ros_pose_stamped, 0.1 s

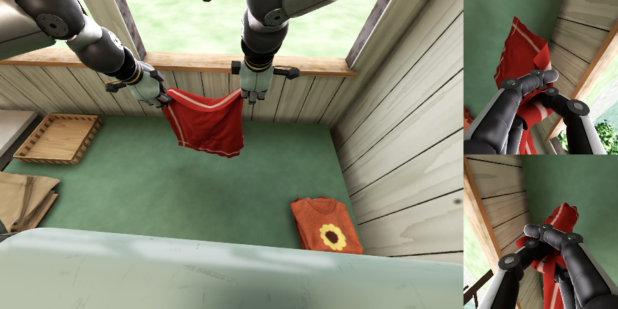R 564 -19 457, 43 1 -90, -90 0 -43, 0, tips 0 8 139, 23 -11 140, 0 18 151, -23 -12 140. L 562 252 427, 51 -10 -86, 85 19 48, 0, tips 0 -2 141, 23 12 140, 0 -14 150, -23 13 139. Base. Head 5 57. Camera 125 7 802, 54 4 -84, 8 -100 0
right_pose: {position: {x: 0.5639, y: -0.0186, z: 0.4572}, orientation: {x: -0.690, y: 0.689, z: -0.154, w: 0.158}}
right_gripper: {position: 0.0000}
right_thumb: {thumb_x: 0.0000, thumb_y: 0.0082, thumb_z: 0.1389}
right_index: {index_x: 0.0230, index_y: -0.0113, index_z: 0.1397}
right_middle: {middle_x: 0.0000, middle_y: 0.0179, middle_z: 0.1514}
right_ring: {ring_x: -0.0230, ring_y: -0.0123, ring_z: 0.1403}
left_pose: {position: {x: 0.5615, y: 0.2522, z: 0.4274}, orientation: {x: 0.623, y: 0.735, z: 0.131, w: 0.233}}
left_gripper: {position: 0.0000}
left_thumb: {thumb_x: 0.0000, thumb_y: -0.0025, thumb_z: 0.1411}
left_index: {index_x: 0.0230, index_y: 0.0123, index_z: 0.1401}
left_middle: {middle_x: 0.0000, middle_y: -0.0144, middle_z: 0.1502}
left_ring: {ring_x: -0.0230, ring_y: 0.0134, ring_z: 0.1394}
base: {forward: 0.0000, left: 0.0000, turn_left: 0.000}
head: {pan: 0.079, tilt: 1.000}

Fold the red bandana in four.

right_pose: {position: {x: 0.5606, y: -0.0211, z: 0.4533}, orientation: {x: -0.696, y: 0.683, z: -0.153, w: 0.159}}
right_thumb: {thumb_x: 0.0000, thumb_y: 0.0203, thumb_z: 0.1296}
right_index: {index_x: 0.0230, index_y: -0.0112, index_z: 0.1394}
right_middle: {middle_x: 0.0000, middle_y: -0.0133, middle_z: 0.1379}
right_ring: {ring_x: -0.0230, ring_y: -0.0136, ring_z: 0.1396}
left_pose: {position: {x: 0.5552, y: 0.2525, z: 0.4440}, orientation: {x: 0.655, y: 0.716, z: 0.146, w: 0.190}}
left_thumb: {thumb_x: 0.0000, thumb_y: -0.0201, thumb_z: 0.1288}
left_index: {index_x: 0.0230, index_y: 0.0131, index_z: 0.1394}
left_middle: {middle_x: 0.0000, middle_y: 0.0130, middle_z: 0.1383}
left_ring: {ring_x: -0.0230, ring_y: 0.0146, ring_z: 0.1384}
base: {forward: -0.0001, left: 0.0000, turn_left: 0.000}
head: {pan: 0.078, tilt: 0.998}
